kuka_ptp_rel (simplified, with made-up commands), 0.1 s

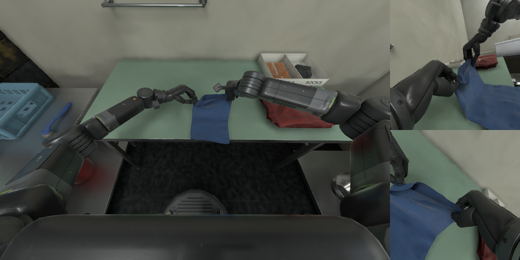R joints 81 43 -88 104 40 -67 69, 561 -161 123, 12 0 -99, 99 3 12, 0, tips 15 47 121, 20 58 126, 4 55 125, -13 51 122, -28 53 109. L joints 58 31 -68 71 -33 36 114, 559 7 110, -2 -75 -66, -53 57 -62, 0, tips 16 -47 122, 21 -59 126, 4 -53 125, -13 -51 121, -27 -53 110. Torso joints 295. Base. Head 0 54. Camera 84 0 573, 55 0 -84, 0 -100 0

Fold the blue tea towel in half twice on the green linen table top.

R: PTP_REL {A1 -0.07, A2 -1.33, A3 0.29, A4 -3.67, A5 2.26, A6 1.07, A7 -2.46}
R: SET_ring({ring_x 0.0, ring_y -1.4, ring_z 0.0})
L: PTP_REL {A1 -0.67, A2 -0.70, A3 0.83, A4 -1.15, A5 0.60, A6 -0.60, A7 -0.46}
